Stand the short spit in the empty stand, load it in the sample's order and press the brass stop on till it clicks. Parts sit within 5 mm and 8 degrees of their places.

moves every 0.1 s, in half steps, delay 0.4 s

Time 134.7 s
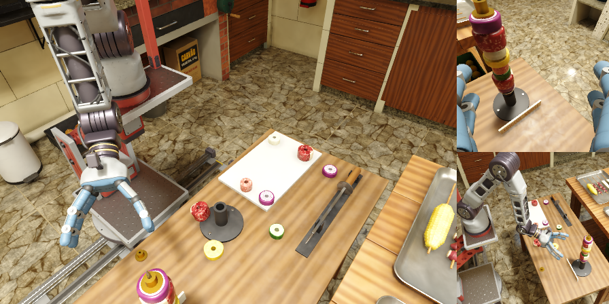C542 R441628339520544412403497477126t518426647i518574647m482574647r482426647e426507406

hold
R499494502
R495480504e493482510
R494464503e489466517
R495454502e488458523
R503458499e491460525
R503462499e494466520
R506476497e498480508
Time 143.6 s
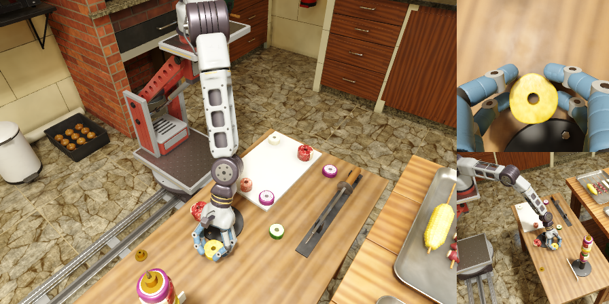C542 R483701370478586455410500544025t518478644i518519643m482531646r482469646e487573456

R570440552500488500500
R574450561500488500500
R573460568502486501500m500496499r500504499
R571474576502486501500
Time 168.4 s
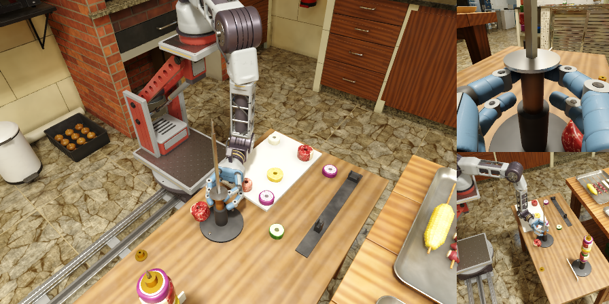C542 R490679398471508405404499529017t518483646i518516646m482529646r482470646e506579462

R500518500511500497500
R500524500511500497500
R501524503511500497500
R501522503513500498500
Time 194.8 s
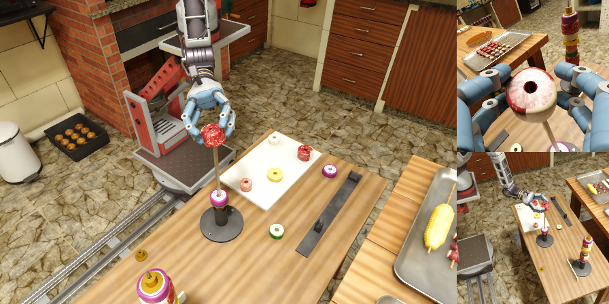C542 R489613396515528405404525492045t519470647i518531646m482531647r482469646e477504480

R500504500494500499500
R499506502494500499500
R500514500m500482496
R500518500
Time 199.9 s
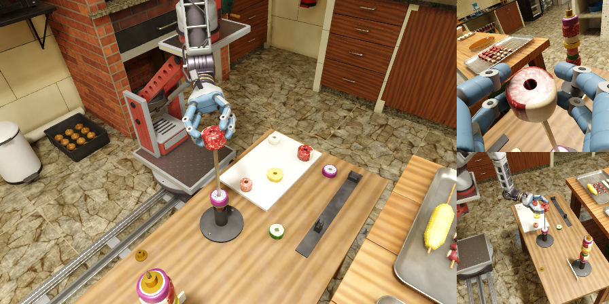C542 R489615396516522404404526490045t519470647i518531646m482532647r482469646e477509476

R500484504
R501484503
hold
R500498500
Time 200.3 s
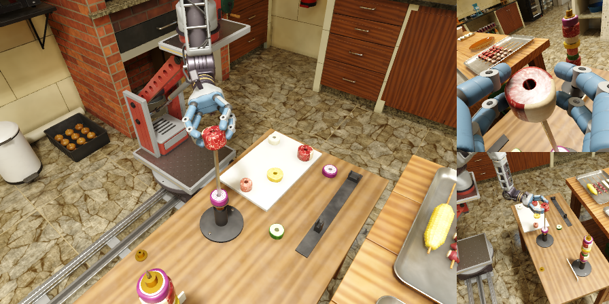C542 R489615396516522404404526490045t519470647i518531646m482531646r482469647e477509476

hold
hold
hold
R498512499
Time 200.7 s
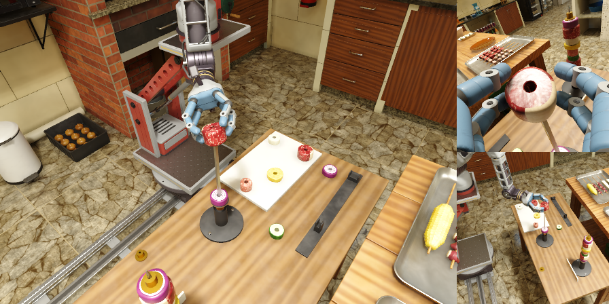C542 R489613397516522404404526490045t519470647i518531646m482531647r482469647e477507478

R497524501
R498518499
hold
hold
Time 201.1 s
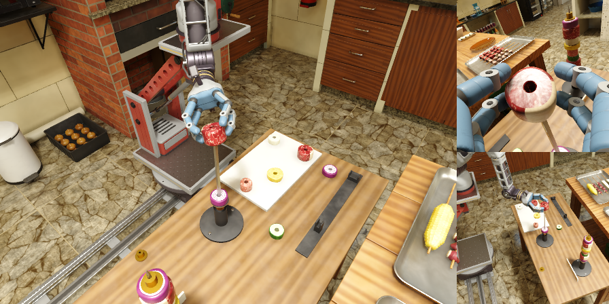C542 R489613397516522404404526490045t519470647i518531646m482531647r482469647e477507478

hold
R501504503504500502500r500520495
R501502503506502505500m500483496
R499502502508502506500
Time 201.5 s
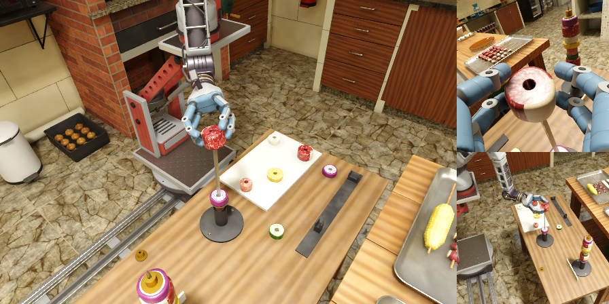C542 R489615397516522404404526490045t519470647i518531646m482531646r482468647e477509476

R500500500508500506500
R500498500508500506500
R502498501508500506500r500520494
R499496502506500505500
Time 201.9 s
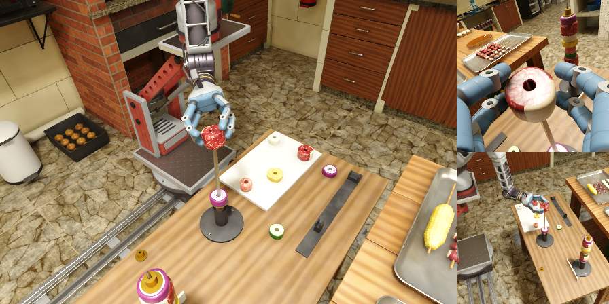C542 R489615397514524404403524492045t519470647i518531646m482531646r482468647e478508477

R499494502506502505500
R500494500506502505500
R503494499506500505500
R500494500506500505500
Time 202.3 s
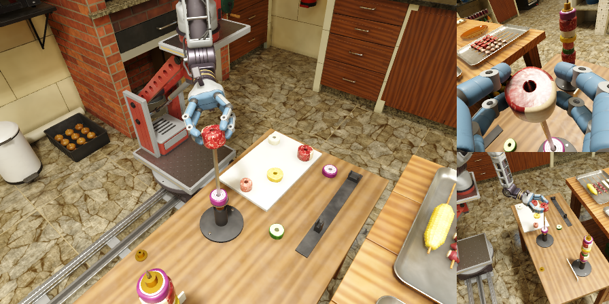C542 R489615397513530406402520493045t519470647i518531646m482531646r482469647e478504480

R500496500506500505500
R500496500508500506500r500519495
R500494500508500506500
R502494501506500505500
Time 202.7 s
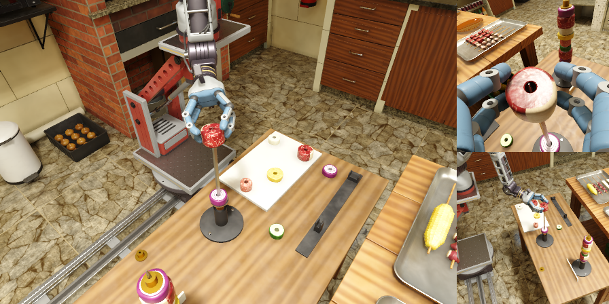C542 R489614397511535407401516494045t519470647i518531646m482531647r482469646e478502482

R502496501506502505500
R500496500506502505500
R500494500506500505500
R500496500506500505500
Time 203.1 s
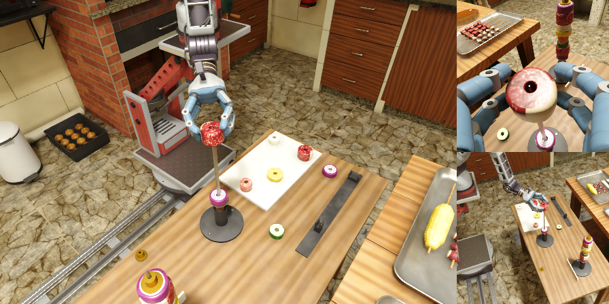C542 R489613398510541409401512495045t519470647i518531646m482531647r482469646e479498485

R499496502506500505500
R500498500
hold
hold
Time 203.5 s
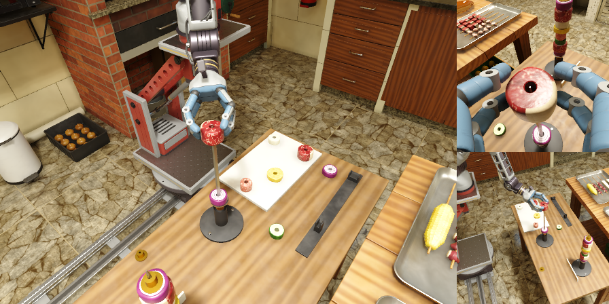C542 R489613398507545411400508496045t519470647i518531646m482531647r482469646e479496488

hold
R500500500503500499500
R500502500504500497500
R498502499504500497500m500481495
R499502497504500497500r500518495
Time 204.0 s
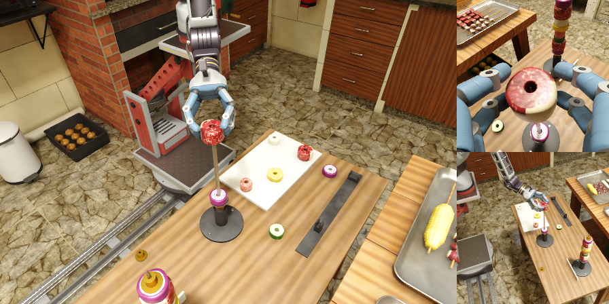C542 R489612398506547412400506496045t519470647i518531646m482531647r482469646e479495489

R501500498504500497500
R500502500
R500504500503500499500
R500508500
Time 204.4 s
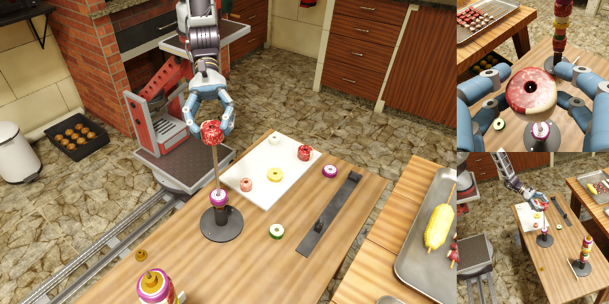C542 R489613398507549413400508496045t519470647i518531646m482531647r482469646e479495489

R500512500503500499500
R500516500
R500510500
R500504500
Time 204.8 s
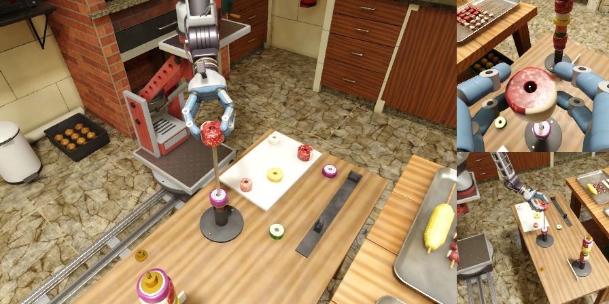C542 R489614397508551414400509497045t519470647i518531646m482531647r482469646e479495489

Rr500519496
hold
R500502500
R500496500
R501488498m500482496
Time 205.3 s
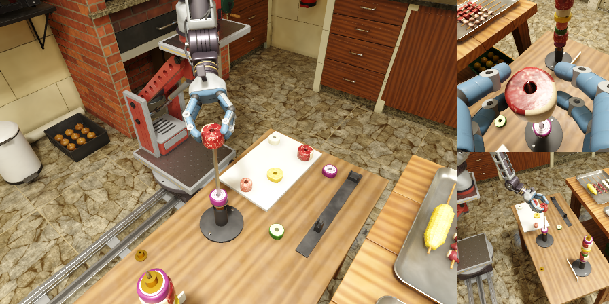C542 R489616397508552415400509497045t519470647i518531646m482531646r482469646e479496488

hold
hold
R500510500r500519495
R500518500
R500514500
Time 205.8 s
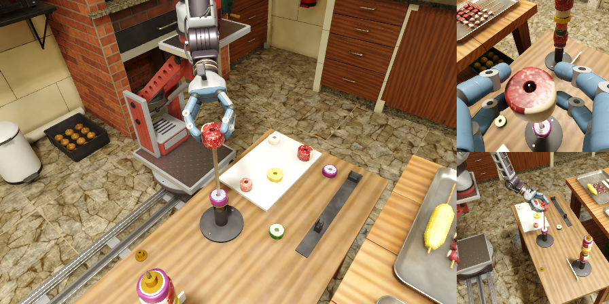C542 R489614397508552415400509497045t519470647i518531646m482531646r482469647e479495488

hold
hold
R500496500
R501484498
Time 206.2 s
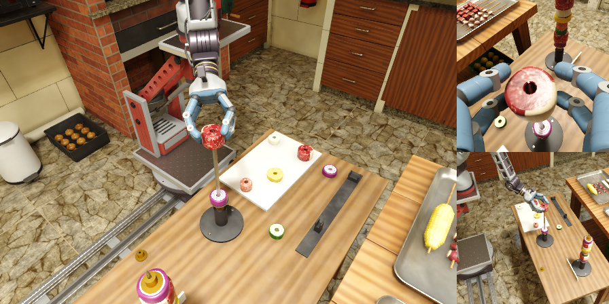C542 R489616397508551415400509497045t519470647i518531646m482531646r482469647e479496487

R501484498
hold
hold
hold
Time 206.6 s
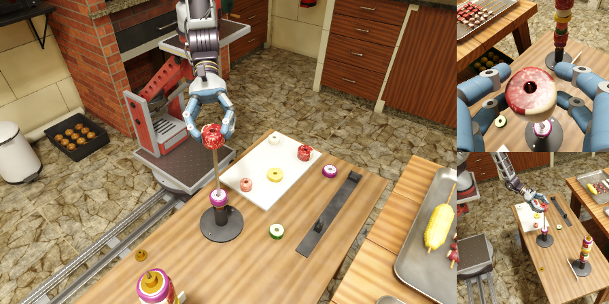C542 R489615397508552415400509497045t519470647i518531646m482531647r482469647e479496488

R500512500
R502522501
R502516501
R499506502
hold
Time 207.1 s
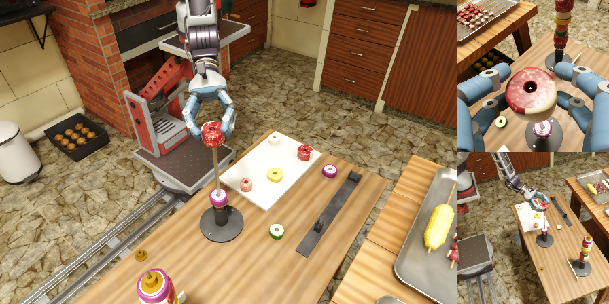C542 R489613397508552415400509497045t519470647i518531646m482531647r482469647e479495489

R500506500
R500504500
R501496498
R499486497
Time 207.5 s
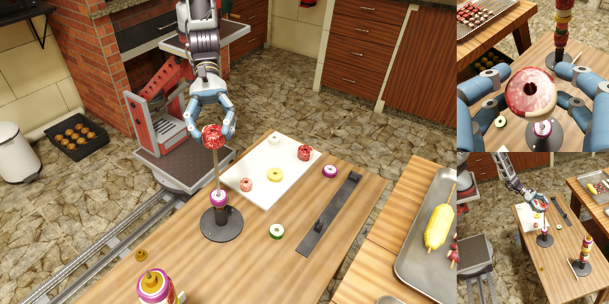C542 R489616397508551415400509497045t519470647i518531646m482531647r482469647e479496487

R499488497
Rm500481495
R500510500r500519495
R500518500
R500516500
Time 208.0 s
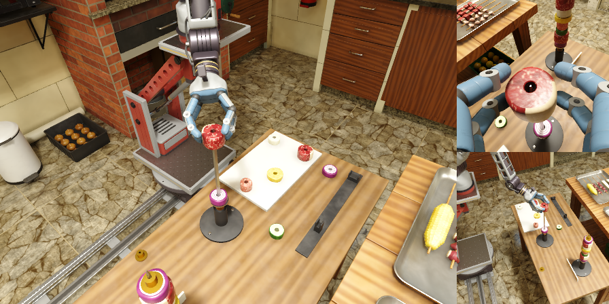C542 R489615396508552415400509497045t519470647i518531646m482531647r482469647e479496488

hold
hold
hold
R500522500
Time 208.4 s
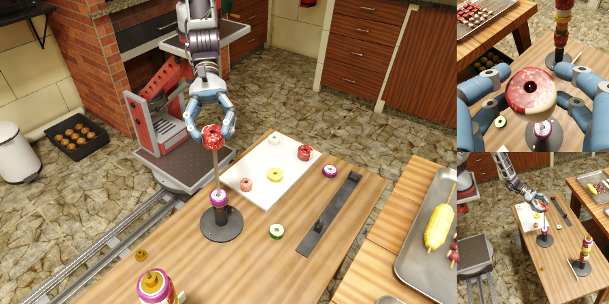C542 R489616396508552415400509497045t519470647i518531646m482531647r482469647e479497487

R500546500
R501570498
R500584500
R500596500
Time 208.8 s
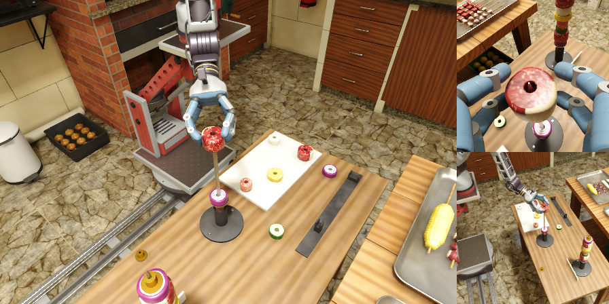C542 R489617396508552415400509497045t519470647i518531646m482531647r482469647e479497487

R500596500
R500596500
R500594500
R500584500
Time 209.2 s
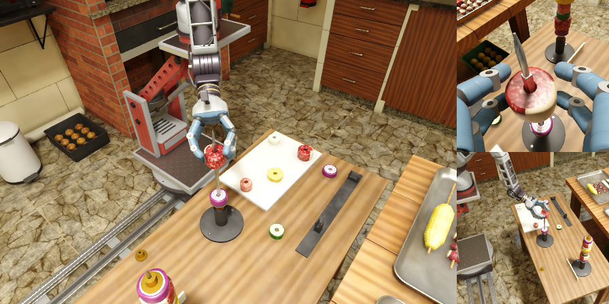C542 R489633396508552415400509497045t519470647i518531646m482531647r482469647e480508477

R500570500
R500550500
R501532503
R499514502r500519494
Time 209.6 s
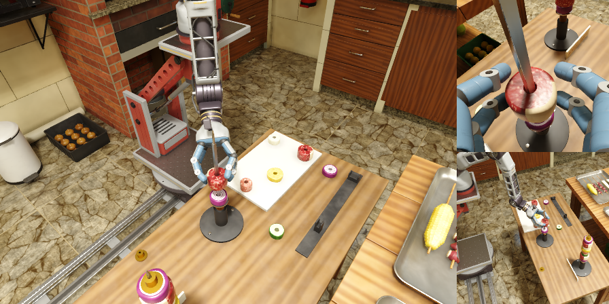C542 R489654396508552415400509497045t519470647i518531646m482531647r482469647e482526466

R500504500
hold
hold
R500498500t500496500i500503500m500484496r500515496
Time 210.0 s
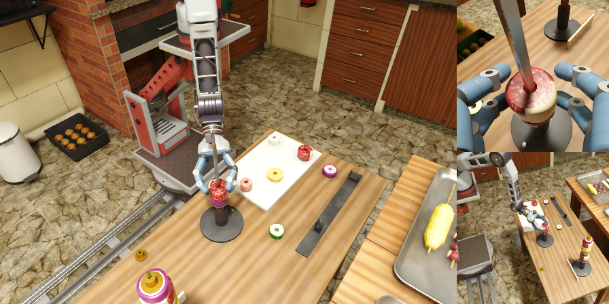C542 R489664396508552415400509497045t519470647i518531646m482531647r482469647e483537462

R499496502t500493500i500507500m500488497r500511497
R499494511t500490500i500510500m500493498r500506498
R499494524t500492500i500509500m500496498r500504498
R497496544m500498498r500502498
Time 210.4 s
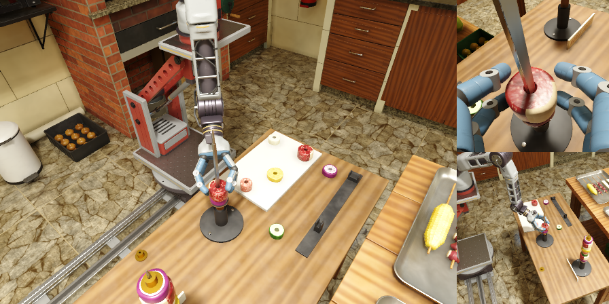C542 R489664396508552415400509497046t519469647i518531646m482531647r482469646e483538461

R497500562m500500499r500501499
R513510570499498502500m500507501r500493501
R533522571501494503500m500511502r500489502
R556534561500492504500m500510501r500490502
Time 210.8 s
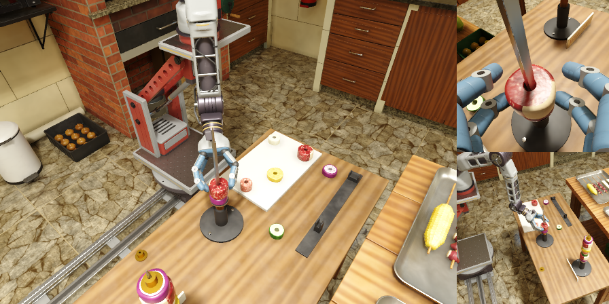C542 R489663400508552415400509497065t519459647i518540647m482531646r482468646e483536462

R571542542500492504500
R577550509500490504500r500497500
R575550478500488504500m500502500
R570548453500490504500
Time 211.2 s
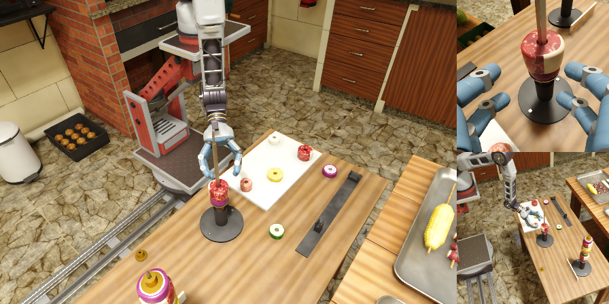C542 R494666415509552415401508494067t519458647i518542646m482537646r482463646e488538462

R564542439500490504500
R560538430500490504500
R561536428501492503500
R557534430501494503500
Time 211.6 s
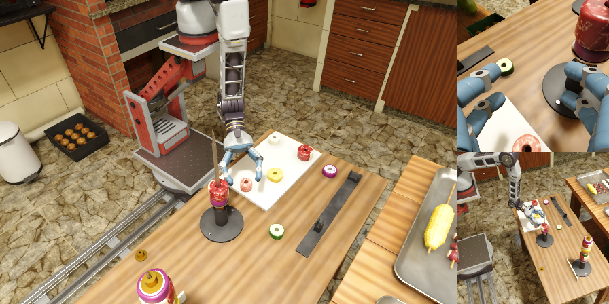C542 R510677414514552416401504486067t519458647i518542646m482541646r482458647e502548463

R551528437499494502500
R539522452499494502500
R526514468
R513506484500498500500
